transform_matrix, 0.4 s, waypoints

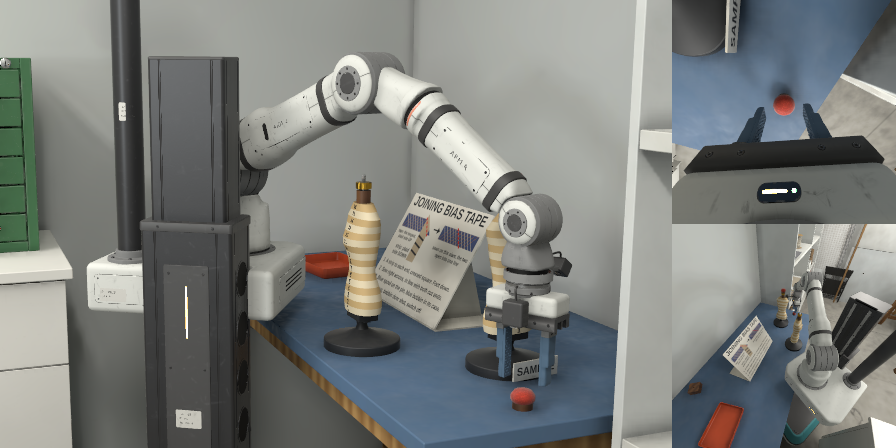R -339 -562 54, 0 0 -100, -47 -88 0, 54. Base. Camera -1707 -550 495, 97 19 -17, 19 -98 1
matrix: 0.882 -0.472 -0.003 -0.339 -0.472 -0.882 -0.001 -0.562 -0.002 0.003 -1.000 0.054; gripper: 0.054
base: 0.000 0.000 0.000

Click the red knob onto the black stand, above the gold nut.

matrix: 0.882 -0.472 -0.002 -0.339 -0.472 -0.882 0.000 -0.562 -0.002 0.001 -1.000 0.019
